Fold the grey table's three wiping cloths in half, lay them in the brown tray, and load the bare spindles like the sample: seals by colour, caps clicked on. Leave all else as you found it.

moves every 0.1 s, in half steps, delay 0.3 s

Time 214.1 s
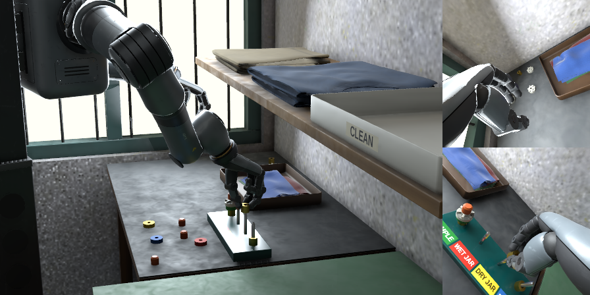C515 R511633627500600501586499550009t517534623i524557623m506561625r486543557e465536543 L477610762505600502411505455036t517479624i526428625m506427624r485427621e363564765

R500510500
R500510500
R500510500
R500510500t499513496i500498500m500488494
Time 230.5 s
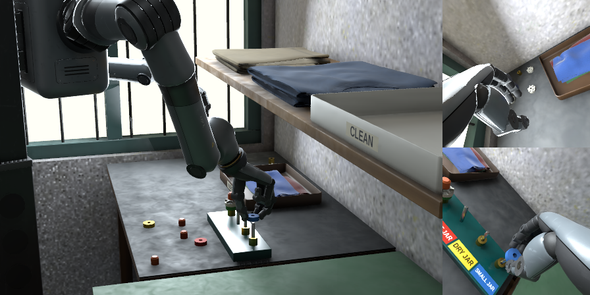C515 R516634610500600500587500550021t517527623i525563625m506564624r486543556e468520545 L477610762505600502411505455036t517479624i526428625m506427624r485427621e363564765

R500502498
R500504498
R500506500
R500508500
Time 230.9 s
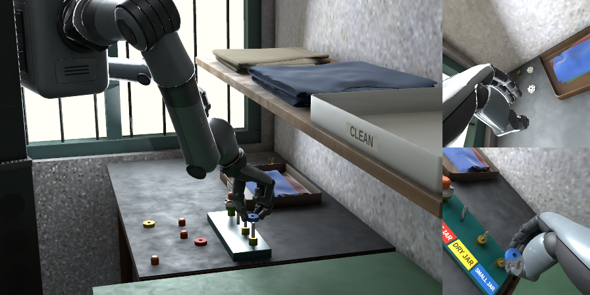C515 R516634610500600500587500550021t517527623i525563625m506563624r486543556e468520545 L477610762505600502411505455036t517479624i526428625m506427624r485427621e363564765

R500508500
R500510500
R500510500
R498512498
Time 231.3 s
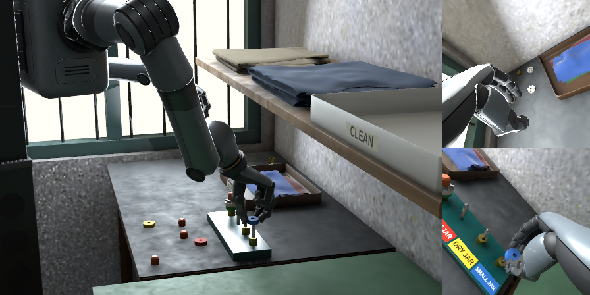C515 R516636610500600500587500550021t517527623i525563625m506563624r486543556e468522544 L477610762505600502411505455036t517479624i526428625m506427624r485427621e363564765

R498512498
R500498500
R500496498
hold
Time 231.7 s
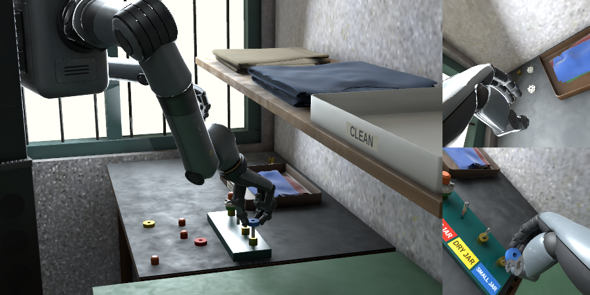C515 R516637610500600500587500550020t517527623i525563625m506563624r486543556e467524544 L477610762505600502411505455036t517479624i526428625m506427624r485427621e363564765

hold
hold
Rt500515496
hold
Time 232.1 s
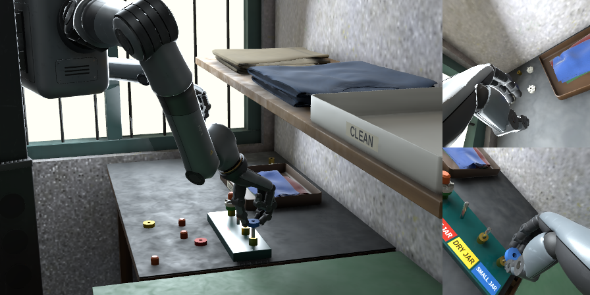C515 R516637610500600500587500550021t517527623i525564625m506564624r486543556e467524544 L477610762505600502411505455036t517479624i526428625m506427624r485427621e363564765

R500500500
R500502500
R500504500
R500508500
